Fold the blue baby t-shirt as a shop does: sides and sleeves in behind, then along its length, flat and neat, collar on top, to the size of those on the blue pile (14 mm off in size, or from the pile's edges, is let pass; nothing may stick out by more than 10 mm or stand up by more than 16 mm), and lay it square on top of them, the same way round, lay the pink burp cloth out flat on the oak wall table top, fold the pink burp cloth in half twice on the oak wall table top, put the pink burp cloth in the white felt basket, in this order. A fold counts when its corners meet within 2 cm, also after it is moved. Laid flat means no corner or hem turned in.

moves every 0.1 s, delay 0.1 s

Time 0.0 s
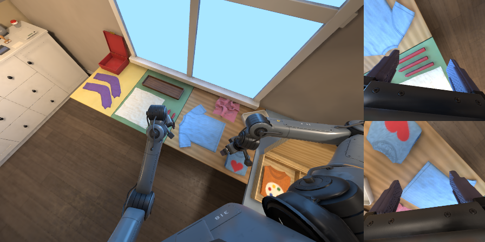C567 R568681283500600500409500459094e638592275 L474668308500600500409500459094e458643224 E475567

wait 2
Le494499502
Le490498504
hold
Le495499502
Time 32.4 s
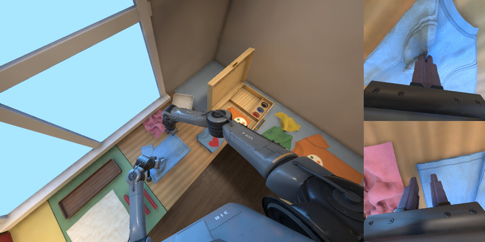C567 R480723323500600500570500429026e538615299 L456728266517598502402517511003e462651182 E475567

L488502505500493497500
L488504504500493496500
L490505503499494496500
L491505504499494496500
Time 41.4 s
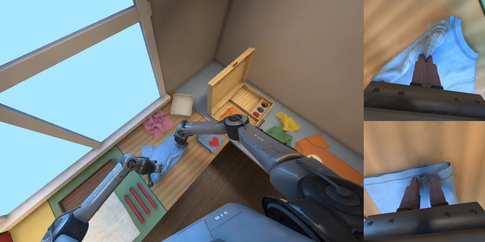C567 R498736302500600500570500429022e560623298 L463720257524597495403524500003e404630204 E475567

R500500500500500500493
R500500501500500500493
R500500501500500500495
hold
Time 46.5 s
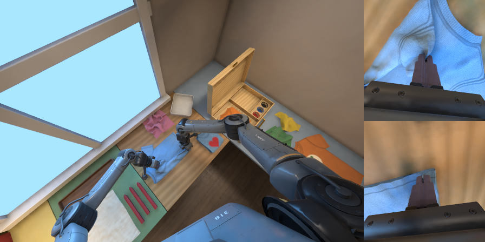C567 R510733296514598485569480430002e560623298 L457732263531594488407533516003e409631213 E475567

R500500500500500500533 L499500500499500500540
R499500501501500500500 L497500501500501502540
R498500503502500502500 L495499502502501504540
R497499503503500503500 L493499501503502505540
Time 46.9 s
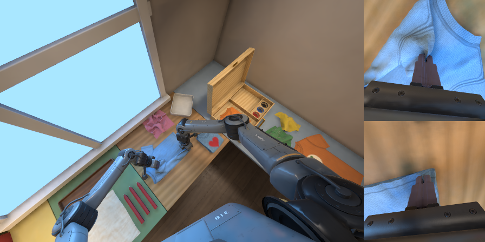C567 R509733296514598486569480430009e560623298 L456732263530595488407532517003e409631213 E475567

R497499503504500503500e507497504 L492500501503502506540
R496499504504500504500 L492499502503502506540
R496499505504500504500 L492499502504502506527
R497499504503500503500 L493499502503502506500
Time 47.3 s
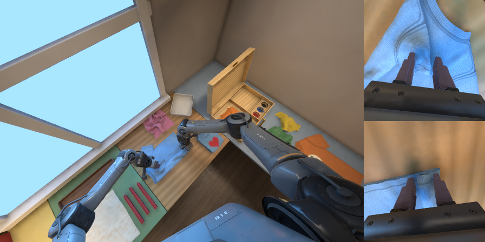C567 R508733298508599492570489429035e564622300 L453732264520598492405522521043e406630211 E475567

R498499502502500503500 L494498500502501505515
R497493502 L496490502
R497486502501500500500 L496482502500500501503
R495483503 L494477503500501501500e490490502
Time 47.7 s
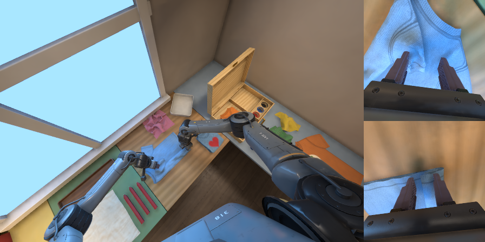C567 R507730298505600495570493429035e566621301 L450729265515599495404516523061e404628211 E475567

R494485505500500500497 L494478503501502500503e490489502
R492490507500500501500 L494484503501507501500
R490495509501500501495 L494490503501511502504
R487497513501500501500 L494492503502513503500
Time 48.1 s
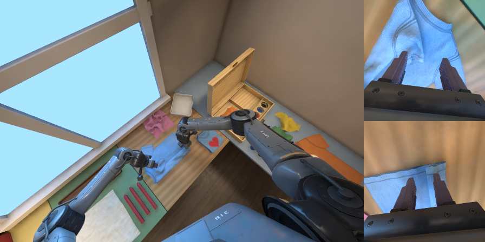C567 R504725300504600495570494429035e565619302 L448721266513599495405514528064e401625212 E475567

R484497515501500501500 L493493504502514503504
R481498517502500501500 L492494504502514503500
R479498521502500501497 L494495504502514504503
R478498522501500502500 L494496503502513504500
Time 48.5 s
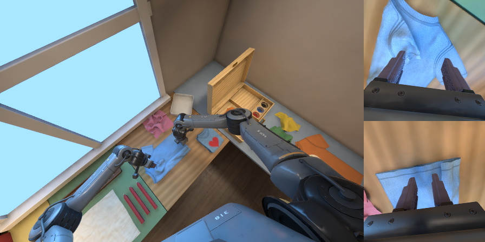C567 R497724307503600497570496429030e559618303 L445718268508600496412509547072e400622214 E475567

R478499523501500502500 L495497504502512503503
R478500523 L496499503502512502500
R478499521501500501500 L496499503502511502500
R481499519 L496499502502508502500
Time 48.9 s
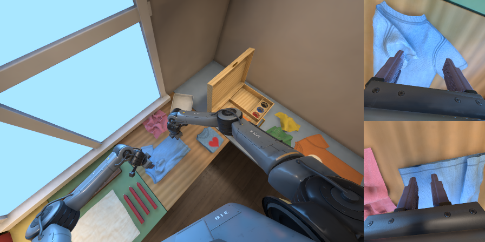C567 R486724318501600499570499429027e544616301 L442717269502600499424503565078e399620215 E475567

R485500516501500500500 L499500502501506502500
R491500509 L500500501500504501500
R498500503501500500500 L500500501500501500503
R501500500 L500500500500500500500
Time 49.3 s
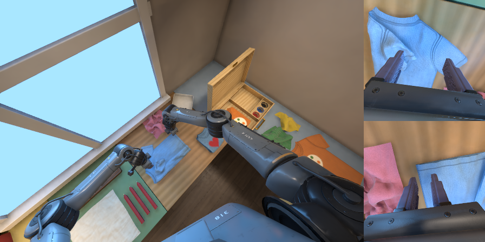C567 R480724324500600499570499429027e537614299 L442716270500600500430500571078e399620216 E475567

hold
hold
hold
hold
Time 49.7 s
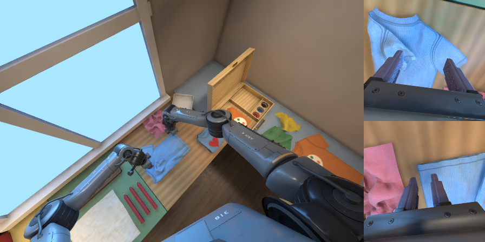C567 R481724324500600500570500429027e538614299 L442716270500600500430500571081e399620216 E475567

L497502504500500500494
L493504508500500500487
L490506512
L488507514500500500477
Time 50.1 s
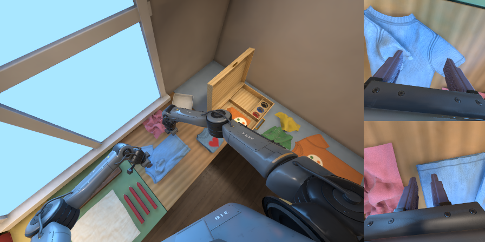C567 R481724324500600500570500429027e538614299 L440718272500600500430500571080e399620217 E475567

L486507516
L485508518500500500490
L484509519
L484509519501500500490
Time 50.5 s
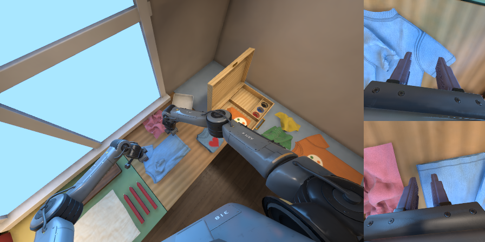C567 R481724324500600500570500429027e538614299 L432722281500600499430500571048e402619222 E475567

L484509519
L484509518500500500493
L486508517
L488506515500500500495
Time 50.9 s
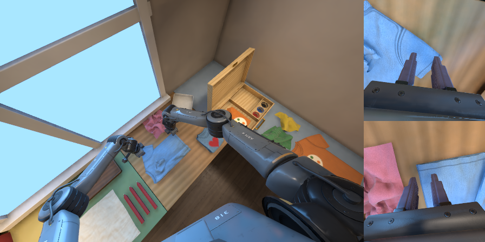C567 R481724324500600500570500429027e538614299 L426726289500600500430500571031e406619228 E475567

L489505512
L492504510
L496503505
L499501502
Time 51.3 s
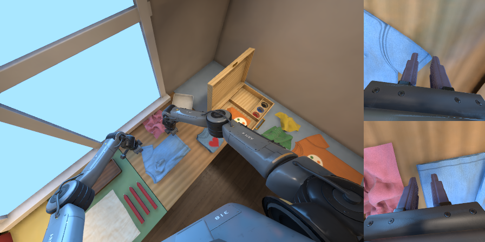C567 R481724324500600500570500429027e538614299 L422728293500600500430500571026e409619231 E475567

hold
hold
R500505500 L500503500
R500510500 L500507500
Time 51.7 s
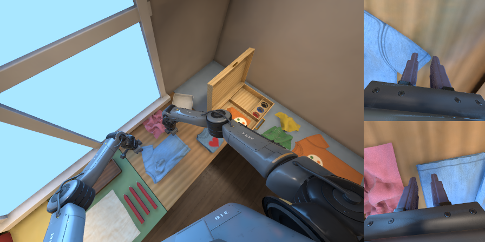C567 R481724324500600500570500429027e537615298 L422728293500600500430500571026e409619232 E475567

R500514499 L501510499
R500516499 L502511500
R500517499 L501511500
R499517499 L501511500
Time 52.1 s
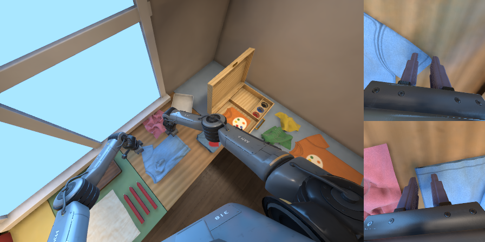C567 R481730323500600500570500429027e533617295 L422732293500600500430500571026e412620233 E475567

R499515499 L501510500
R500511500 L500508500
R500506501 L500504500
Re497501497 L500501500
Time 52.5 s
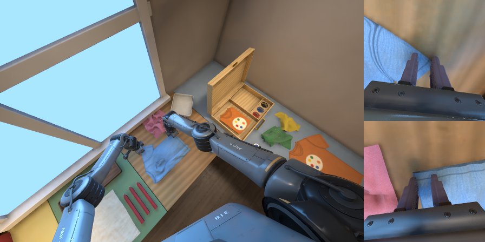C567 R481736323500600500570500429027e522618284 L423736293500600500430500571026e416622234 E475567

R500500500500500500500e504501504
Re502500502
R499500500500500500497
hold
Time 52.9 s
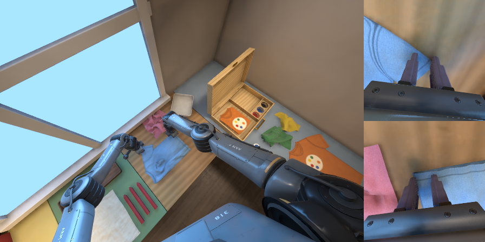C567 R481736323500600500570500429027e523619285 L423736293500600500430500571026e415622234 E475567

R500500500
Re504500504
Re505500504
hold
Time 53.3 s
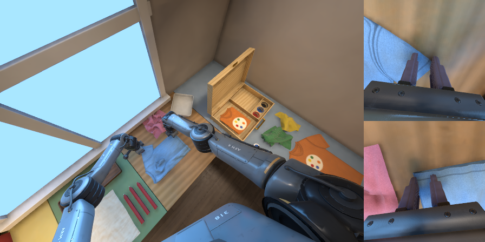C567 R481736323500600500570500429024e522618285 L423736293500600500430500571026e415622234 E475567

hold
hold
R500501500 L500501500
R500502500 L500502500
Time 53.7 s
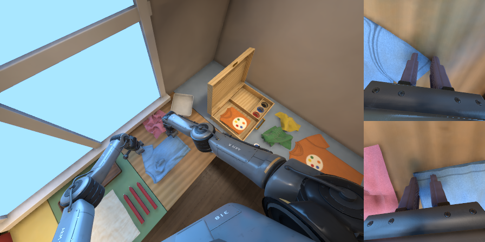C567 R481736323500600500570500429024e523618285 L423736293500600500430500571026e415622234 E475567

R499503499 L500503500
R500503500 L500503500
R500503500 L500503500
hold
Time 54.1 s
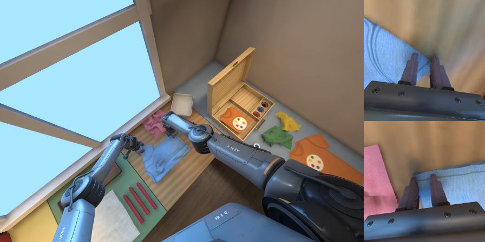C567 R481736323500600500570500429025e521618283 L422736293500600500430500571026e416622234 E475567

R500502500
R500502500500500500494 L501502499500500500494
R501502499
R501501498500500500490 L502503498500500501490
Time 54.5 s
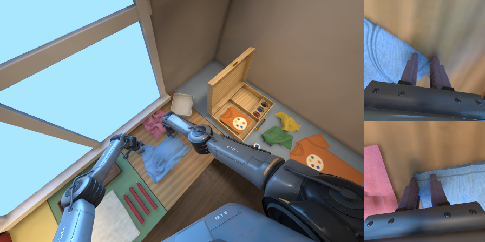C567 R481736323500600500570500429025e520618283 L423736293500600500430500571026e416622234 E475567

R502502497 L503502497500500501490
R503502497500500501490 L503502496500500500492
R503501497501500501492 L503503496500500500492
R504502496501500501492 L504503496500500500492
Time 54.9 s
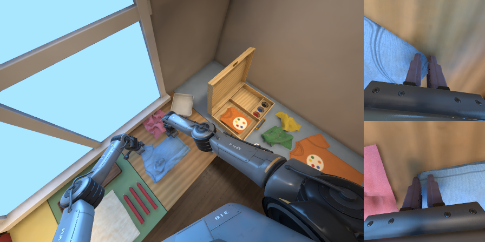C567 R481736322500600500570499429009e524618286 L423736293500600500430499571016e415622233 E475567

R504502496 L504503495
R503502496499500500495 L502503495499500500495
R503503497
L501504497
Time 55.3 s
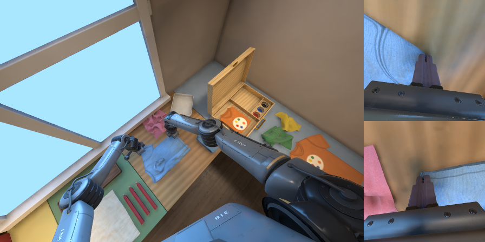C567 R482736322500600500570500429002e530619290 L424736292500600500430500571002e415622232 E475567

hold
hold
R503501498501500501500e508499502 L502495496501500501500
R503498497503500502500 L503486495503500502500
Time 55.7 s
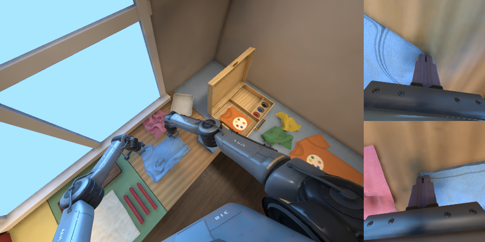C567 R482736322499600501570501429002e531619291 L424735292499600501430499572001e414622232 E475567

R502496497503500503500 L504482495503500503500
R501494499503500503500 L504481495503500503500
R501494500503500503500 L505481495503500503500
R501495498503500503500 L506482493503500503500
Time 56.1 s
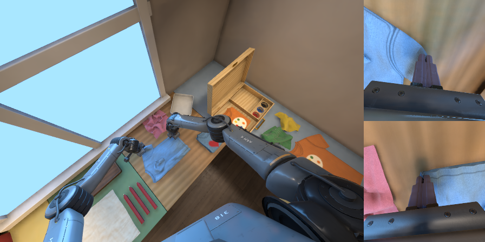C567 R483735321496600505570507429002e540620295 L426729290495600505430493571001e407621227 E475567

R502495497503500503500 L509483491503500503500
R503495497503500504500 L510484490503500503500
R503496498503500504500 L511486490503500503500
R504496497503500503500 L512487488503500503500
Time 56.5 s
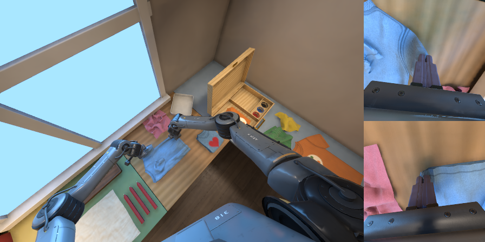C567 R484733320490599510570514430002e551620299 L431721285490599511431485571001e401620220 E475567

R503496496503500503500 L513488486503500503500
R504497496503500503500 L514490486502499503500
R504497497503500503500 L515492486502500503500
R504498497503500503500 L515493486503500503500
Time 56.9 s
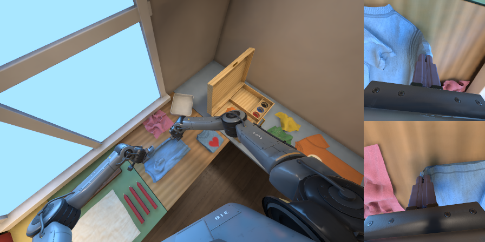C567 R486731318485598515569521430002e558620301 L437716279485598515432479570001e399621216 E475567

R504499496503500503500 L514495484503500503500
R504499495503500503500 L514496484503500502500
R503499497 L509498491502500501500e499501498
hold
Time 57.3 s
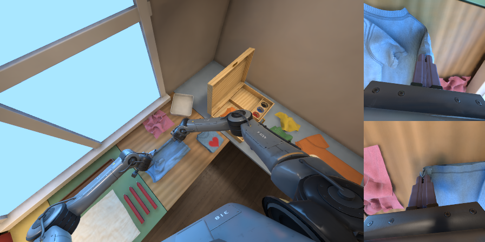C567 R487730316482597518568526431002e563620302 L442714273482597519432474569001e399622213 E475567

hold
L500500500
hold
hold
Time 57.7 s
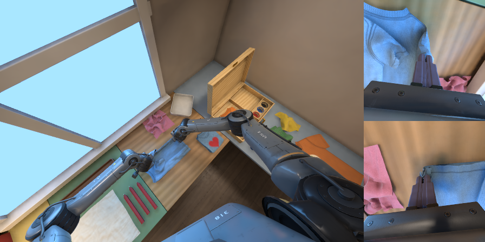C567 R487730316482597519568526431002e563620302 L442714273482597519432474569001e399622213 E475567

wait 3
R501500499501500501500 L505499495501500502500
R503499498503500503500 L510499490503500503500
R505500497503500503500 L514502486503500503500
R504501496503500503500 L514503485503500503500
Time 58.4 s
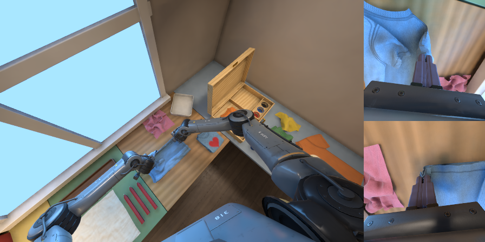C567 R488730316480596521567529432002e565620302 L444713271480596521433471568001e400623213 E475567

R503501497503500503500 L514504487503500503500
R503501496503500503500 L514506487503500503500
R504501496503501503500 L513508488503500503500
R503501497503501504500 L511509488503500503500
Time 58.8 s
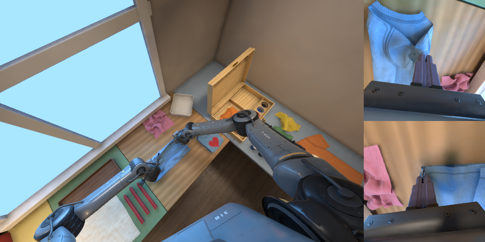C567 R489730314476594525566535433002e570620301 L451716264475593525435464567001e402626211 E475567

R503502497503500504500 L510510488503500503500
R503503498504500503500 L510511490503500503500
R502503498504500503500 L509513492503500503500
R501503498503499503500 L507514493503500503500
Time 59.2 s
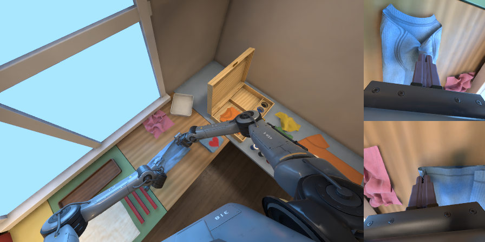C567 R491731313472591529564541435002e573621301 L455720260471591529436459565001e404627212 E475567

R502503499503500503500 L505514494503500502500
R501503499503500503500 L505514495503500502500
R501504499503500503500 L503515497503500503500
R501504500503500503500 L502515498503500503500
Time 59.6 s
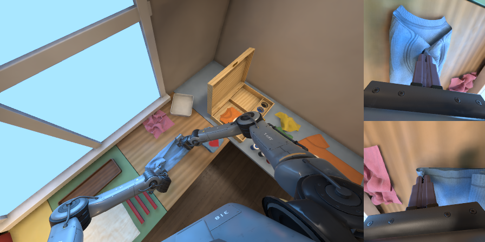C567 R491732312467588533562547437002e574622300 L458726257467589533438454563001e407627217 E475567

L501509500
L500502500
hold
hold
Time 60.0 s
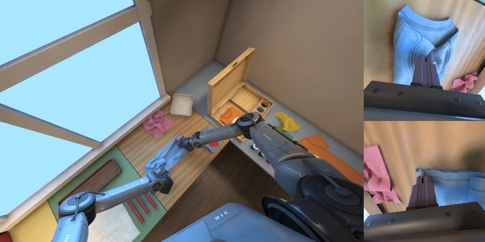C567 R491733312465587536561550438002e575622299 L459730257465587535439450562001e410628221 E475567

hold
hold
L502500498
L503501497
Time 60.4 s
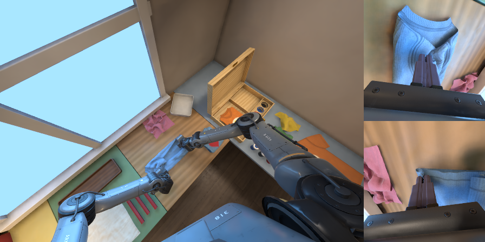C567 R491733312465587536561550438002e575622299 L459730257465587535439450562001e410628221 E475567

L505501496
L505500495
L505500495
L504501497
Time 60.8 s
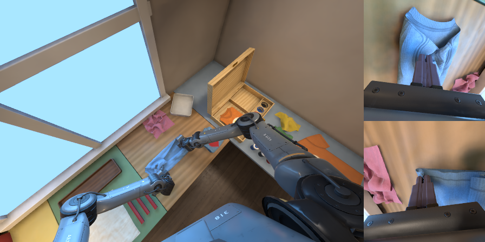C567 R491733312465587536561550438002e575622299 L461730254465587535439450562001e411629220 E475567

L502500498
hold
L500500500
hold
hold
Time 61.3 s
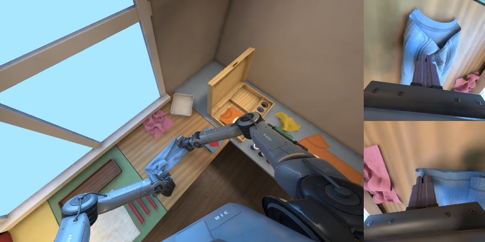C567 R491733312465587536561550438002e575622299 L462730254465587535439450562001e412629220 E475567

hold
hold
L497496502
L495492505
L492491507
